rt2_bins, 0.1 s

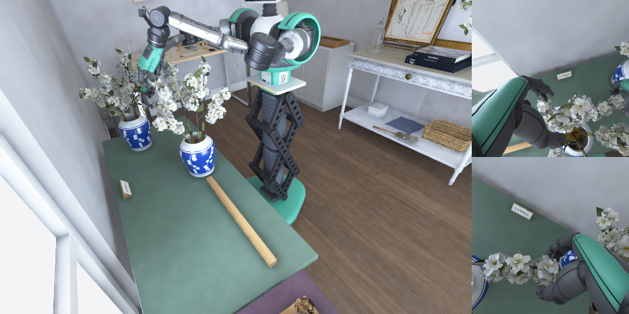R 571 -154 1120, -25 6 -97, 95 -20 -25, 51, tips 15 13 125, 24 80 126, 6 79 125, -10 41 59, -22 41 53. L 588 73 1307, -29 -42 -86, -94 -7 34, 68, tips 15 -5 125, 24 -88 125, 6 -88 125, -10 -40 67, -21 -39 60. Base. Camera 786 1019 1591, -37 -71 -60, -85 52 -9

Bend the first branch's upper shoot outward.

0 129 131 132 129 126 127 158 128 128 128 128 128 128 128 128 128 128 128 128 128 128 128 128 128 128 128 128 128 75 128 128 128 128 128 128 128 128 128 128 128 128 128 128 128 128 128 128
